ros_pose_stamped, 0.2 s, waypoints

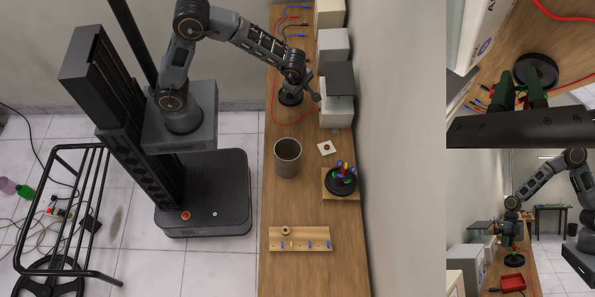R 504 35 76, 18 24 -95, -72 -63 -30, 21. Base. Camera 376 -771 1028, -13 52 -84, 99 1 -15
pose: {position: {x: 0.5035, y: 0.0351, z: 0.0760}, orientation: {x: -0.902, y: 0.403, z: -0.036, w: 0.148}}
gripper: {position: 0.0212}
base: {forward: 0.0000, left: 0.0000, turn_left: 0.000}

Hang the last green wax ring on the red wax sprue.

pose: {position: {x: 0.5052, y: 0.0376, z: 0.0709}, orientation: {x: -0.902, y: 0.403, z: -0.037, w: 0.148}}
gripper: {position: 0.0209}
